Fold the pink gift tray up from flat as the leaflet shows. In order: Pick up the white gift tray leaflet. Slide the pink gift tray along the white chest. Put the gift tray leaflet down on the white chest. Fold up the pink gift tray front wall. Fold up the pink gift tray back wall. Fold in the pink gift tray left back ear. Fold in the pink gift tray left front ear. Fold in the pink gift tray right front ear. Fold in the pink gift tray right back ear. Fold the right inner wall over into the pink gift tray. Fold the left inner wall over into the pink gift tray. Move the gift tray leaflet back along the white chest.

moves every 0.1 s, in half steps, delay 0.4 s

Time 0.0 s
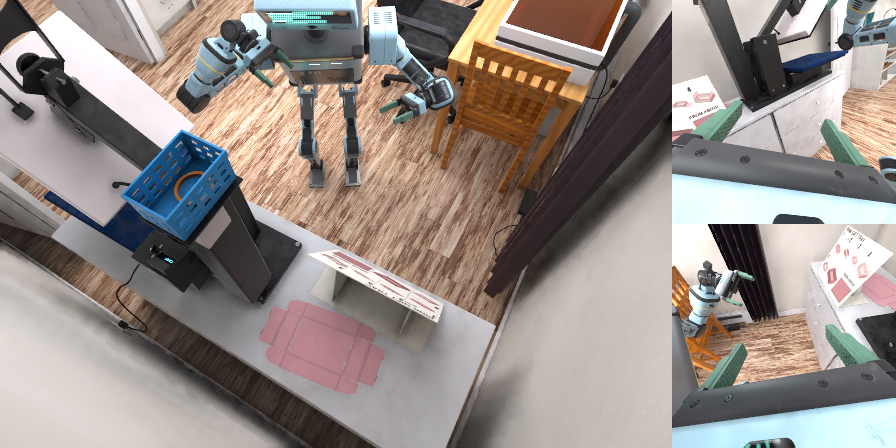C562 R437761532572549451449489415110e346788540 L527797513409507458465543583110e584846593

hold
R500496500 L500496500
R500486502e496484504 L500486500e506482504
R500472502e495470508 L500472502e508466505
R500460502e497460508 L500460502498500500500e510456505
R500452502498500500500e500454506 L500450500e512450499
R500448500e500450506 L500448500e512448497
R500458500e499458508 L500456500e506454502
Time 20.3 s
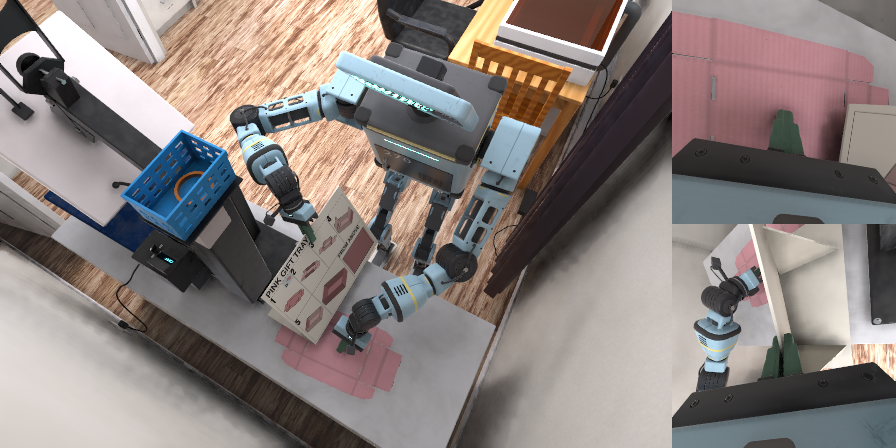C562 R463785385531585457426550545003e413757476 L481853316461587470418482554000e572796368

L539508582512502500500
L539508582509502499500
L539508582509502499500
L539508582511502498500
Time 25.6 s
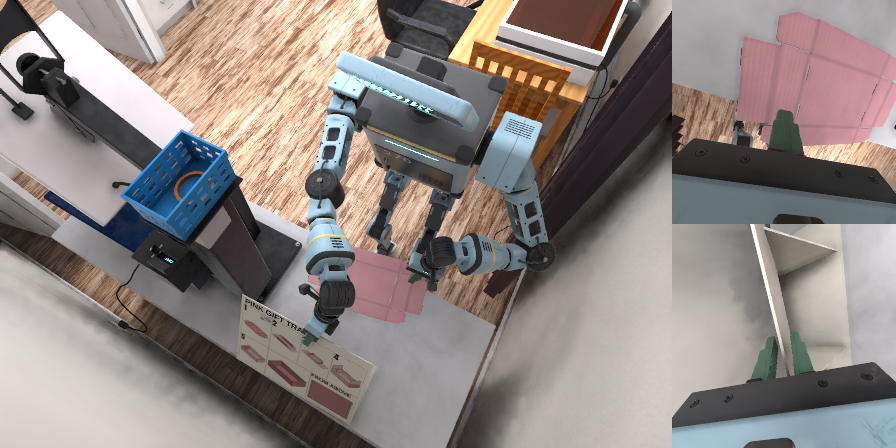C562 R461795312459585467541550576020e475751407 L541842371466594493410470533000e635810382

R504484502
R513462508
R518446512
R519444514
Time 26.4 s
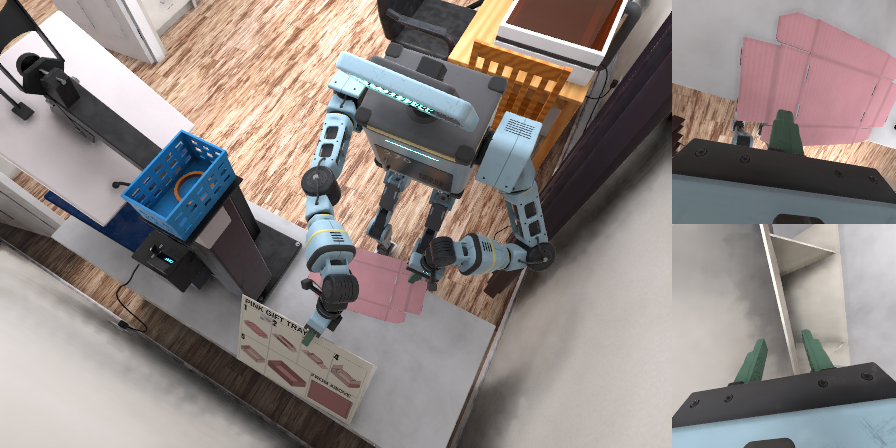C562 R464788314458585467541550576049e472748408 L541842371466594493410470533000e635810382

R524546549506470494491e433530532
R523558547506464494500
R523558547506464494495
R524558549506464494500
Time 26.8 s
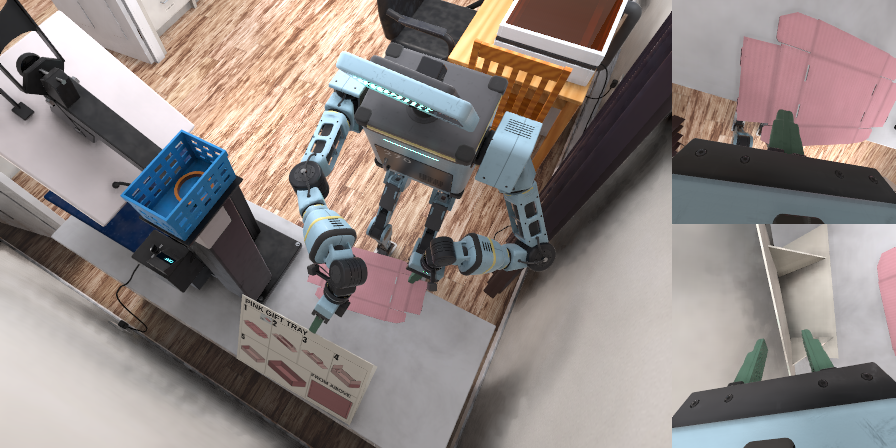C562 R470780322460585466538550578048e463746411 L541842371466594493410470533000e635810382

R524558549506464494496
R525558546506466494500
R525558546507466493495
R524556549507464493500
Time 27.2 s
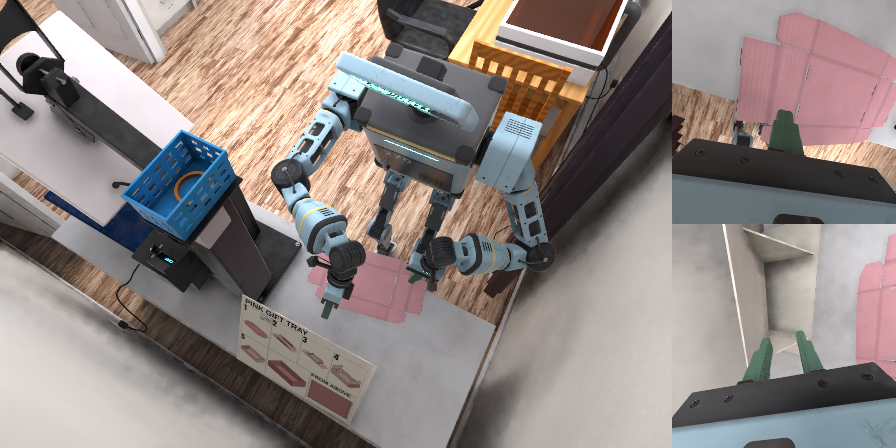C562 R475791332472587460520546587034e449754419 L541842371466594493410470533000e635810382

R523556550506464494495
R524554549506466494500
R524556549506466494495
R523556550506466494500
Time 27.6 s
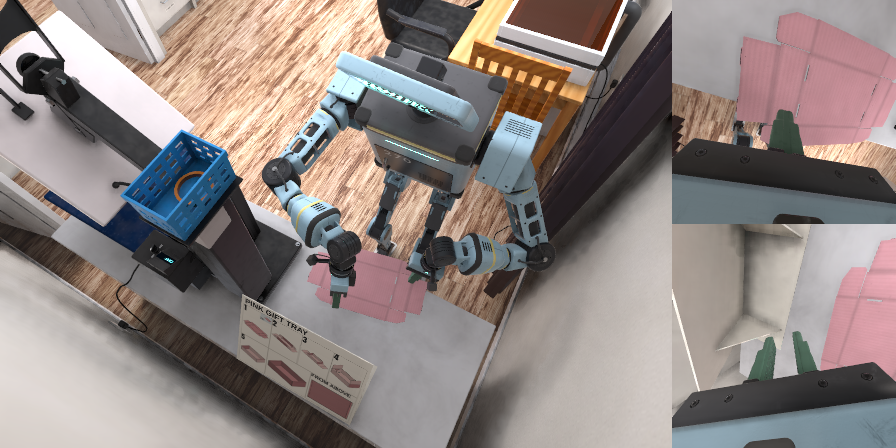C562 R481804343487590458498542591025e441762426 L541842371466594493410470533000e635810382

R523556550506464494495e481522534 L494500506
R524554549506464494500e484520530 L474500534504500502500
R524556551506466494500e486522530 L454502561507502507500
R522556552506466494500 L445502574507504507500
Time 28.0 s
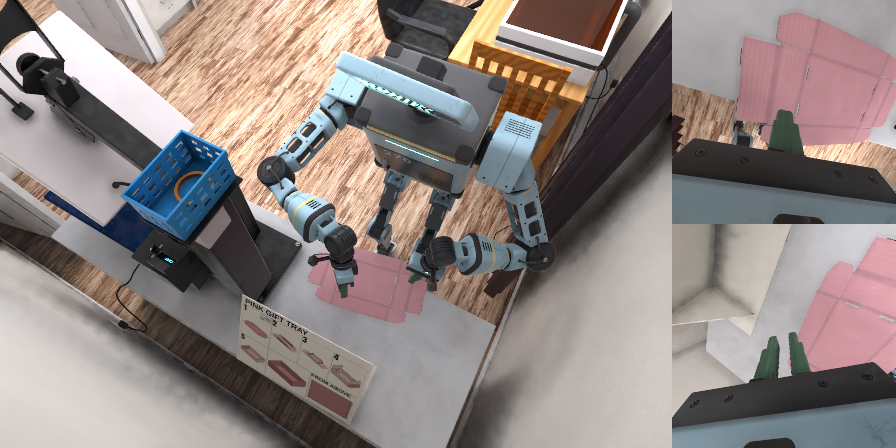C562 R486816353502592460475539589015e435769434 L541842371466594493410470533000e635810382

R523552550504464495490 L444498572507504507500
R524556551506466494500 L447500573509504506500
R522558548506468494500 L449502572507504507500
R514572532502478496500 L456510572505502508500
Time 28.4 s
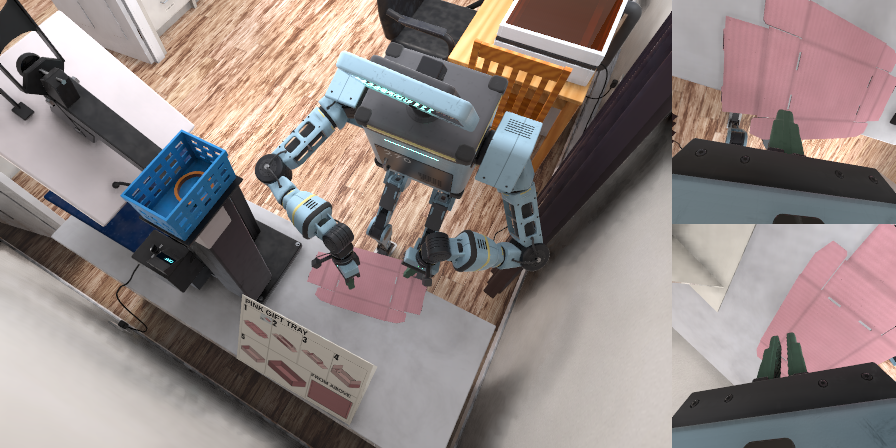C562 R491828364515593466454537581010e432774441 L536843378464593496411467533000e630813384

R505582516501490497500 L469524566502502506500e483520533
R502562506 L488546551494502506500e509514532
R500532500 L502562532492500505500e528508532
R500518500 L505556516495500503500
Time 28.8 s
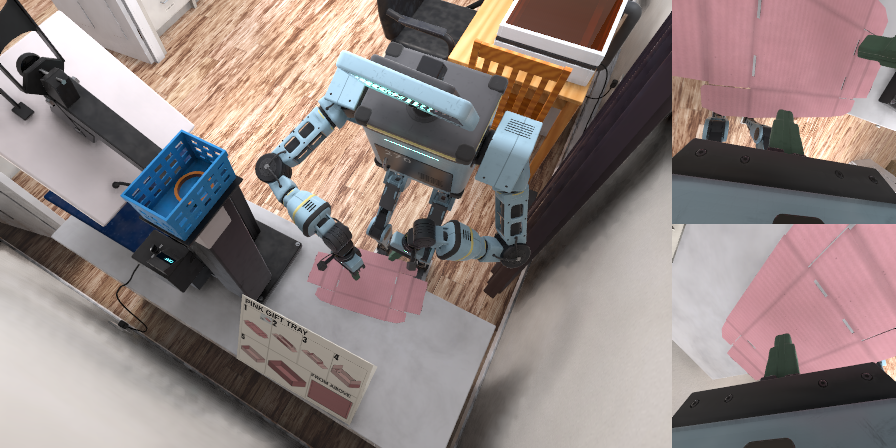C562 R496840375527593475436537568000e431780446 L525843394459591502414461534000e619819390

R500522500 L502540503
R500522500 L501522497
hold
hold
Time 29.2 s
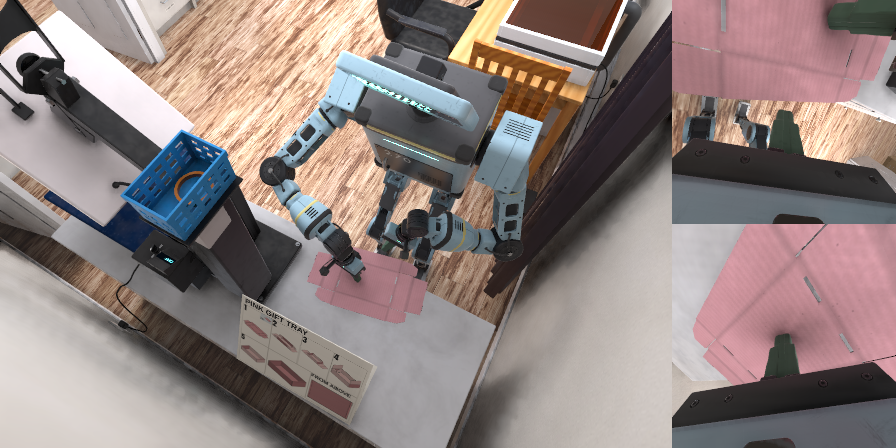C562 R497852377529593476434538565000e433785448 L521852405455590500416458536000e620823397

hold
hold
hold
L498498494
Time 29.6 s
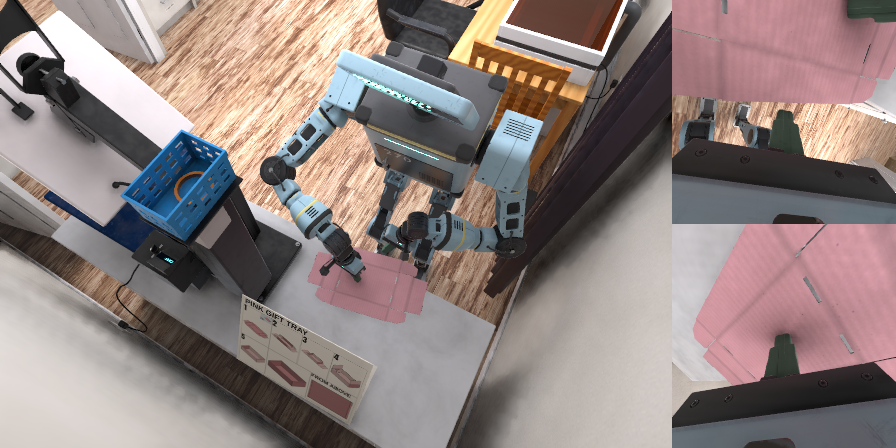C562 R497853377529592476434538565000e433786448 L522857406455589499417458536000e622823399

hold
L498500497
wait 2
R500518500 L490500485498498501500
R500516500 L483498473497496499500
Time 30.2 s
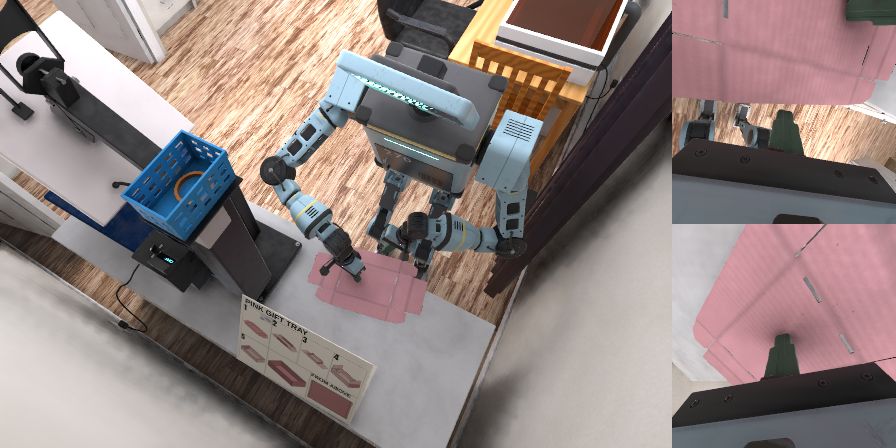C562 R497853377529592476434538565000e433786448 L521857406455589499417458536000e622823398

R500514500 L486492478
L494484487
L494476487
L493472485
L491468479
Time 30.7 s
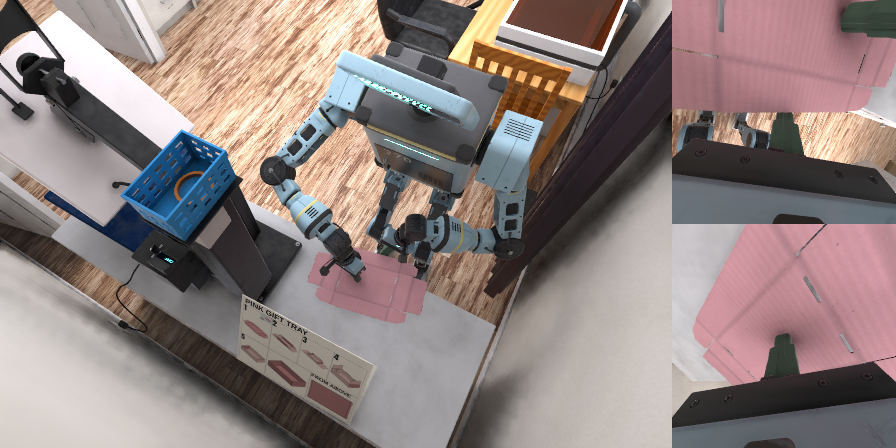C562 R497852377529593476434538565000e433786448 L519857403455590498416459535000e620823398

L490466473
L487470461
L483478452
L483490444
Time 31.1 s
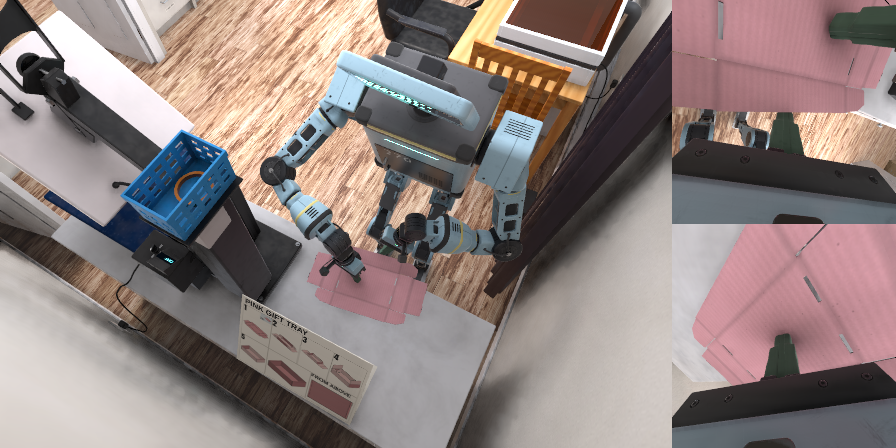C562 R497852376529592475434538565000e433786448 L519852401456590498416459535000e618823396

L483500444
L486510452
L490512463
L495510477
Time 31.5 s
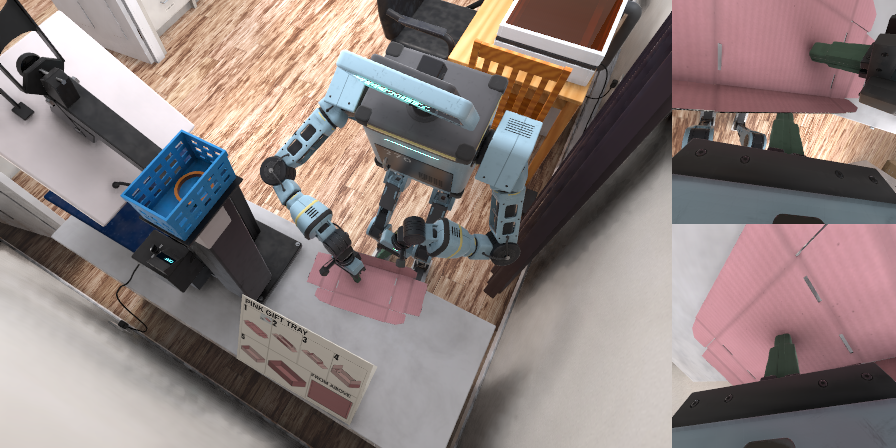C562 R497852376529592475434538565000e433786448 L516846394455589498416459535000e614821392

L499500491500500500500
L504478507508500497500
L508458519516500495500
L507452526522500493500
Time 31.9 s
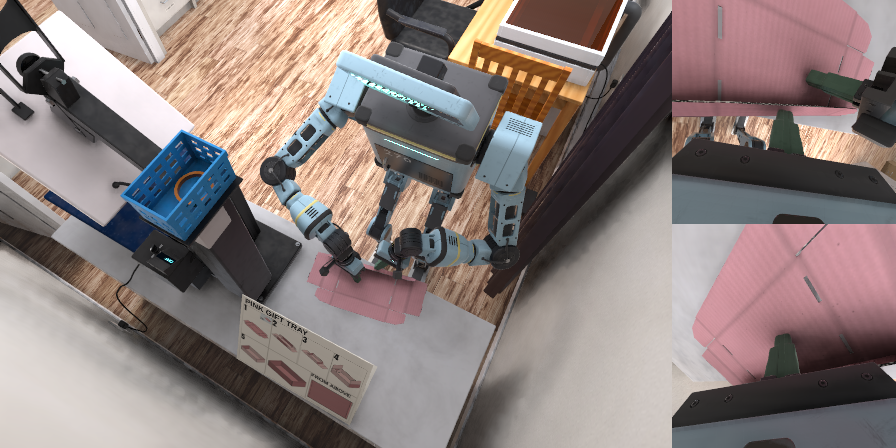C562 R497852376529592475434538565000e433786448 L513848386455589498416459535000e612820388

L505458518522500493500
L491476472512500492500
L475492421502500492500
L468500399498500489500
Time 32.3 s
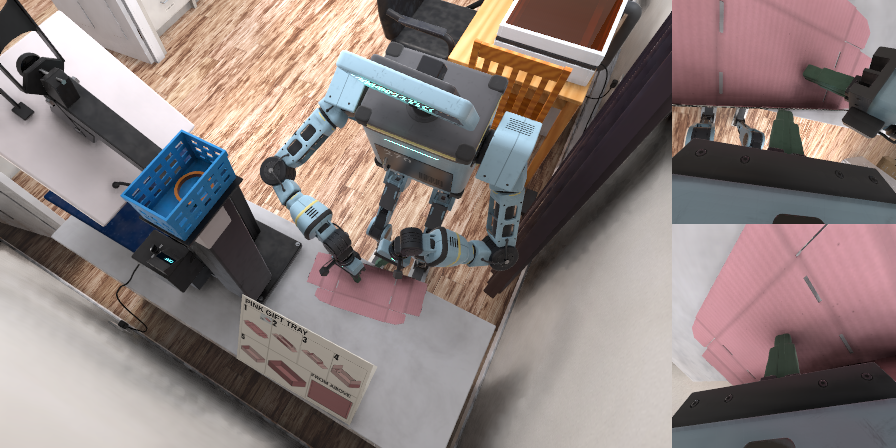C562 R497852376529592475434538565000e433786448 L514842388458590505415458532000e611819387

L466502396498500489500
L468510399498500494500
L468520399498500497500
L469528401
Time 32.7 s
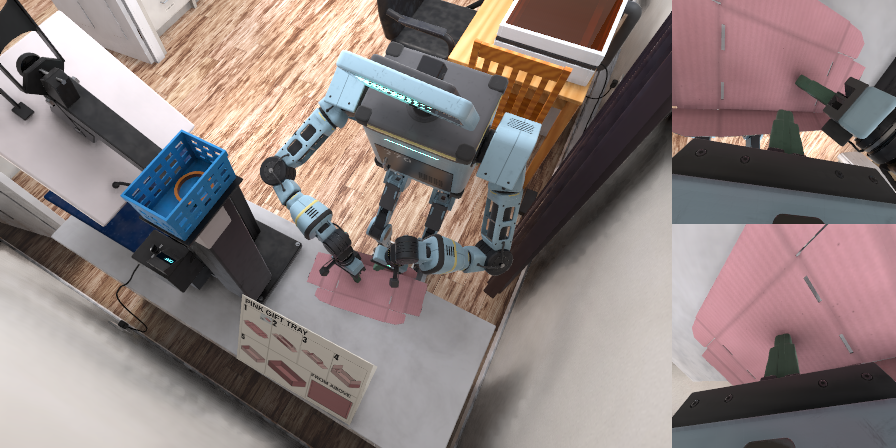C562 R497852376529592475434538565000e433786448 L511838379463592512412461528000e604816381

L468536404
L474550419
L480560437
L489552464
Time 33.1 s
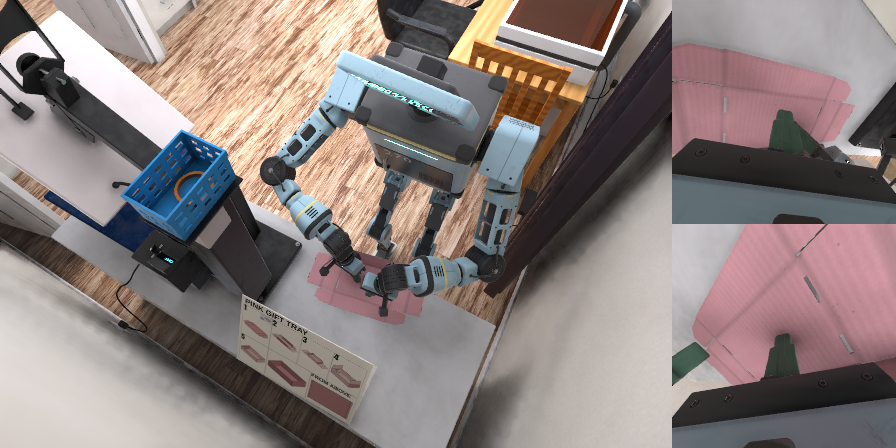C562 R497852376529592475434538565000e433786448 L504841357468594511410466529000e595809373

L495532489
L500522500
L500518500
L500512500
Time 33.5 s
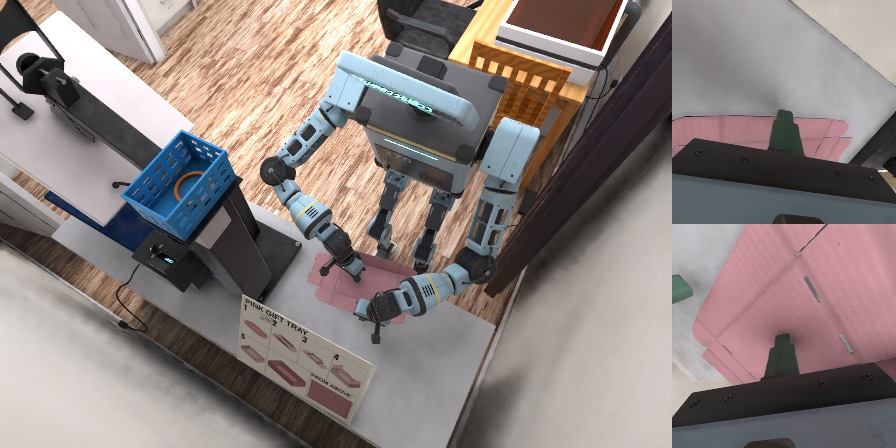C562 R497852376529592475434538565000e433786448 L499851341468594511410466529000e586804369

hold
hold
R501514502 L507506507498500501500
R500514500 L513502516
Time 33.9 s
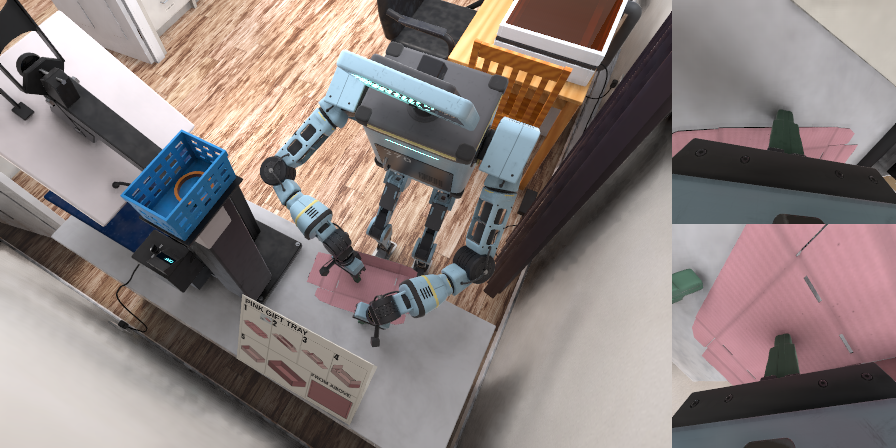C562 R497852376529592475434538565000e433786448 L499854340468594510411466529000e585804370

R499514498 L512502518
L508502516499500498500
L504498509497500499500
L502496511497500502500
R499514498 L502490511492500503500
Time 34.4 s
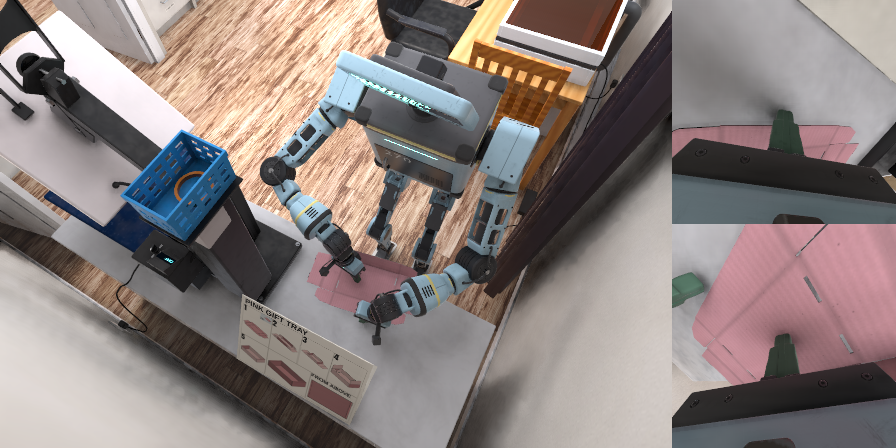C562 R497852376529592476434538565000e433786448 L500854342467594509411466530000e588805371

L502486513488502503500
L503478515486502504500
L503472519487500506500
L504468524
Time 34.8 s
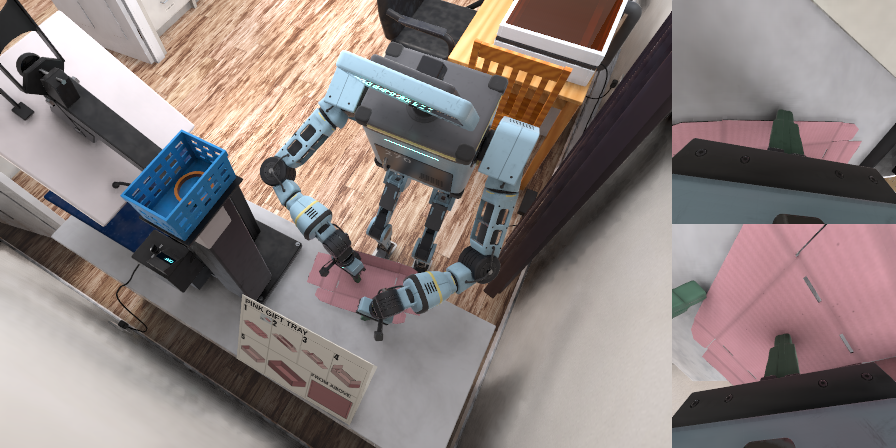C562 R497852376530593476434538565000e433786448 L501854343466594506411466530000e590807371

L504472524502502499500
L496494498514502496500
L488522470526502493500
L488542470531500492500
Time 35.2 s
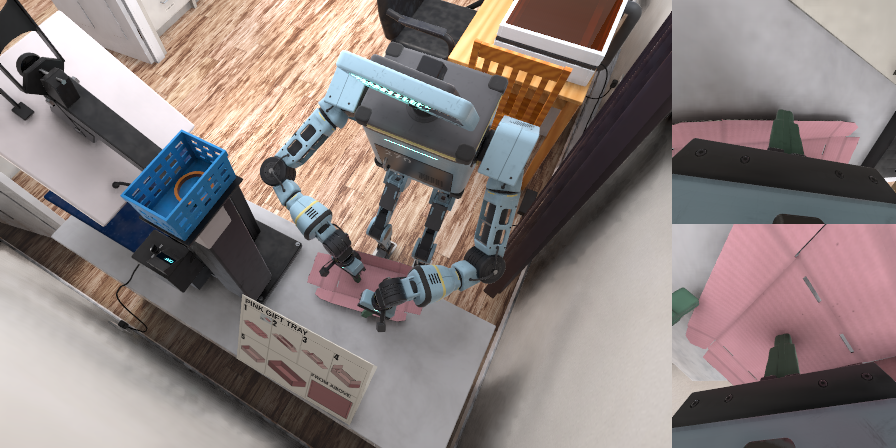C562 R497852376530593476434538565000e433786448 L502849345463593494412467534000e595808372

L495548484528500491500
L498534494518500495500
hold
hold
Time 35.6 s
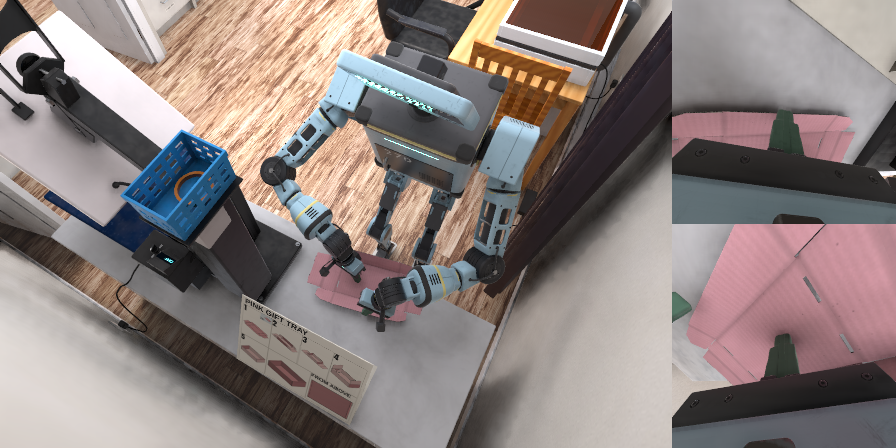C562 R497852376529593476434538565000e433786448 L501847344465594503411467532000e592806370

hold
hold
hold
L500504500
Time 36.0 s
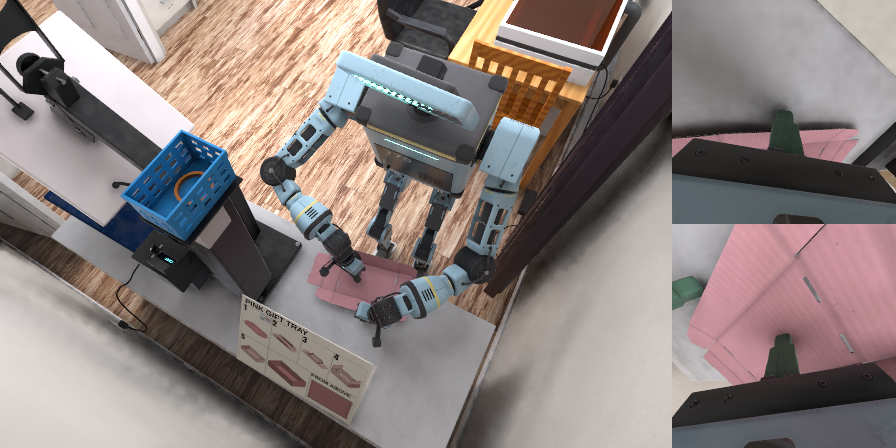C562 R497852376529593476434538565000e433786448 L500854342469594516410466527000e586804370

hold
L499504498
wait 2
L504502507500498500500
L510502515
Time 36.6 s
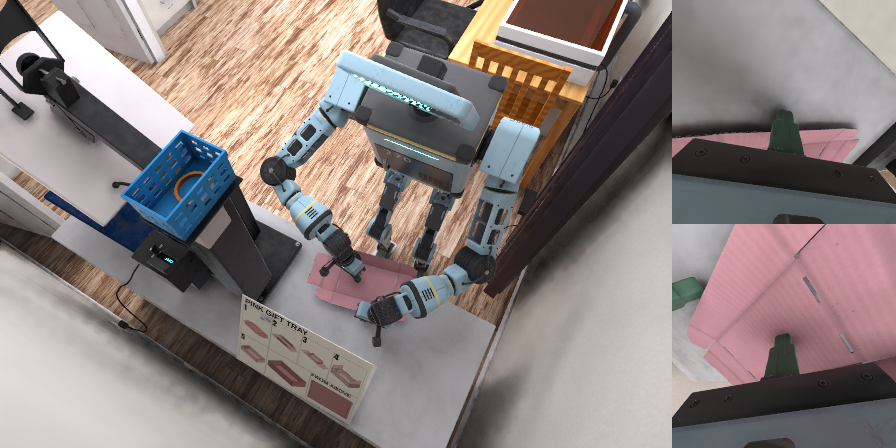C562 R497852376529593476434538565000e433786448 L500854342469594515410466527000e586804370

L509498513503498498500
L504496509508500497500
L502490511512500497500
L504482514514500496500
L506476520509502496500
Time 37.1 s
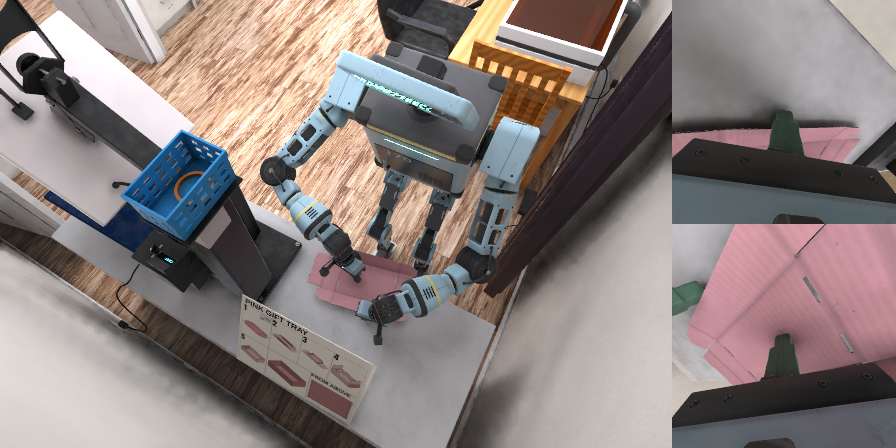C562 R497852376530593476434538565000e433786448 L501854344468594514410466527000e588805370

L509474528503502498500
L510478534496500501500e522518512
L512484540491500501500
L513494546494500502500
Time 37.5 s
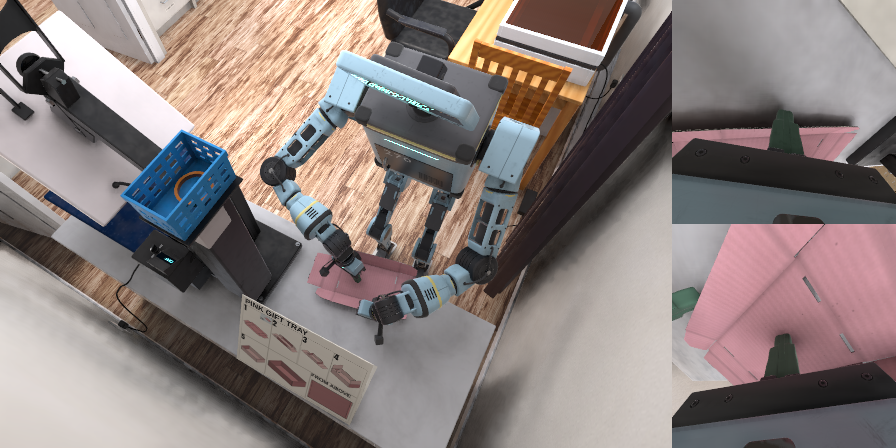C562 R497852376530593476434538565000e433786448 L502851345470593521409466523000e587804369

L516502550
L513512546
L510514537
L505510523
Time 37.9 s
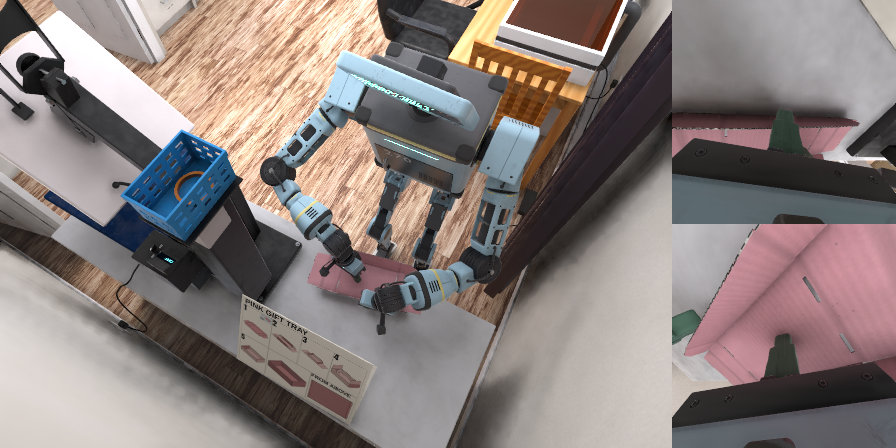C562 R497852376530593476434538565000e433786448 L504846352470594518409466525000e591807371

L502502506
L497482488498500501500
L493460474492500503500
L489452469489500502500
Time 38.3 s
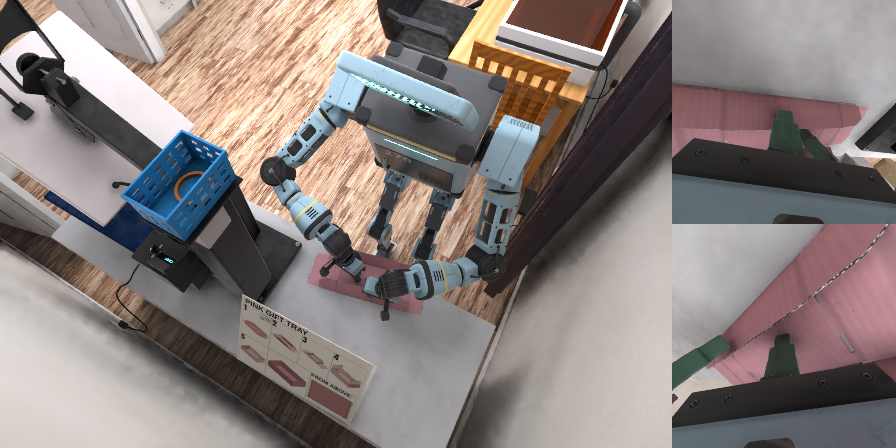C562 R497852376530593476434538565000e433786448 L507847362470594517409466525000e596811375

L490460470489500502500
L494476480
hold
hold
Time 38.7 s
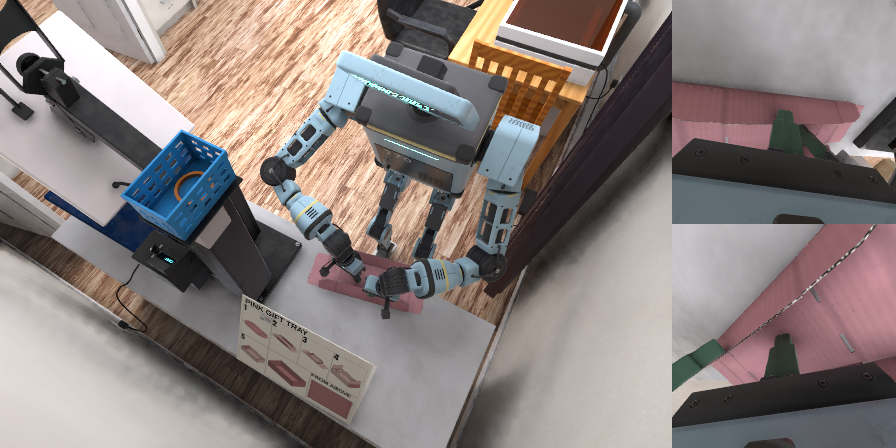C562 R497852376530593476434538565000e433786448 L507843360468594514410466526000e596809373

hold
hold
L527504480498508501500
L557504458494516502500
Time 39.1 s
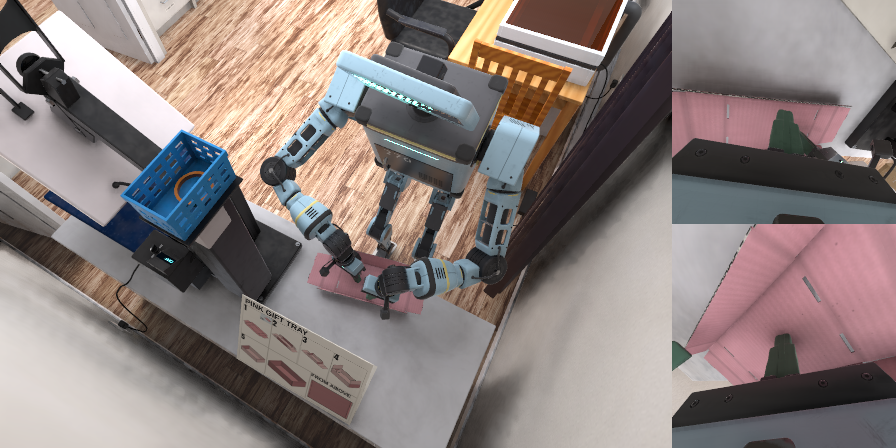C562 R497852376530593476434538565000e433786448 L505837356468594510410466528000e595807371

L572506449494518502500
L571506451495518503500
L571506451494516502500e559490495
L563510454494516502500
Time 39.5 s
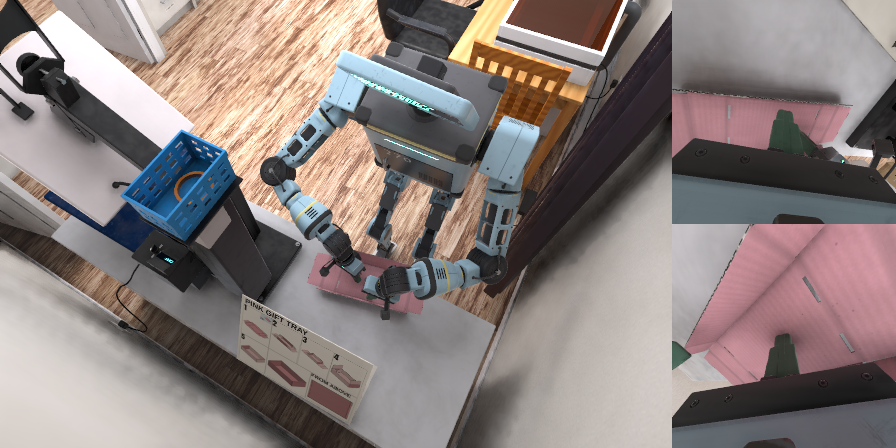C562 R497852376530592476434538565000e433786448 L507838355468594510411466530000e597807370

L540538474496518501500
L517564501496518501500
L518550538494516502500
L528520568494514502500
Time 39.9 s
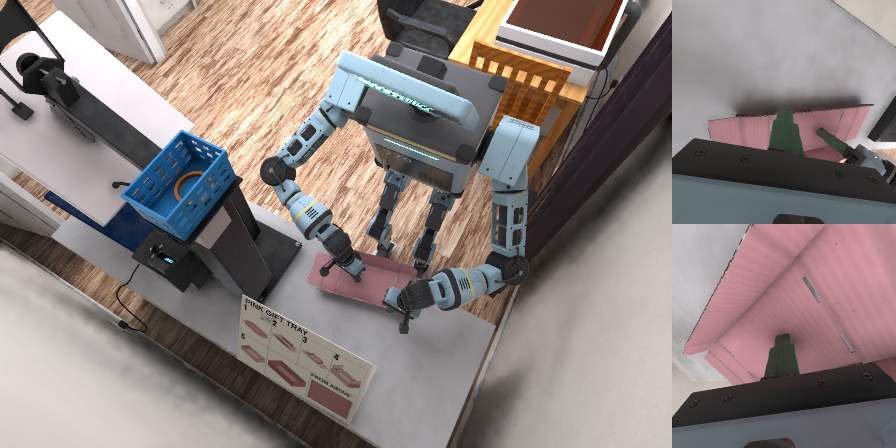C562 R497852376529593476434538565000e433786448 L523838344467594510416466543000e611804367

L510506582496512501500
L480502575497512502500
L449500554497514502500
L431500533496514501500
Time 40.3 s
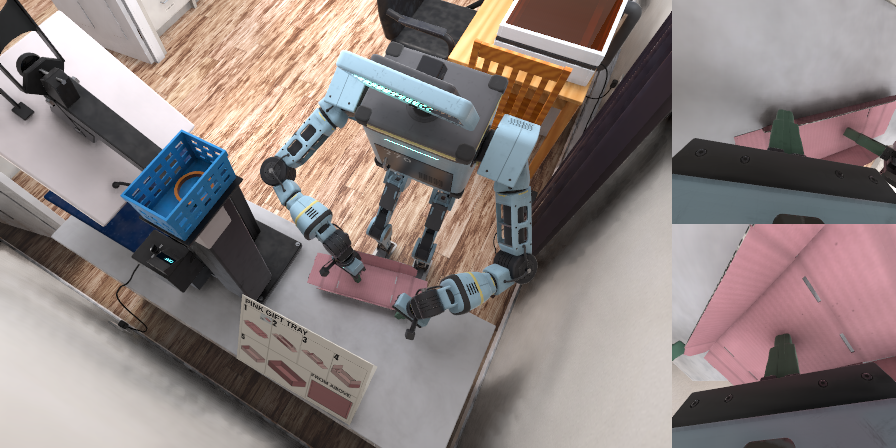C562 R497852376530592476434538565000e433786448 L530848344467594510423467555000e618806370

L425500506496514501500
L433500481496514501500
L454500473497514502500
L478500481495514503500
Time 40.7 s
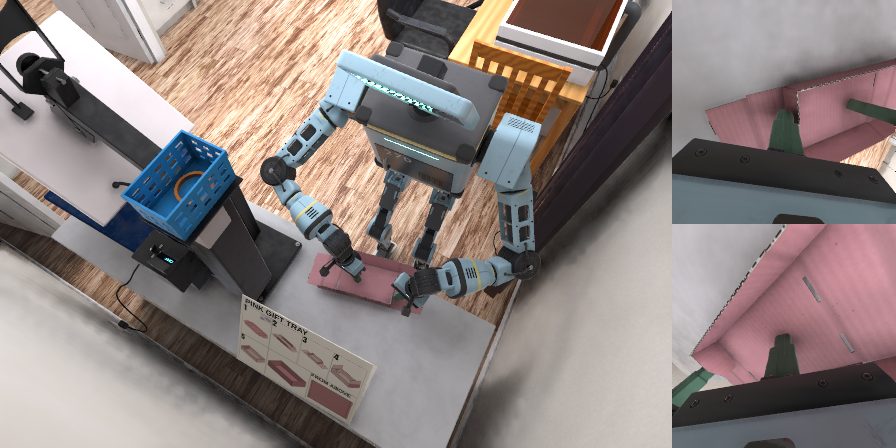C562 R497852376529593476434538565000e433786448 L527848360467594510429468563000e619809374

L520496513494516502500
L558488541494516502500
L579474534494516502500
L582462516494518502500
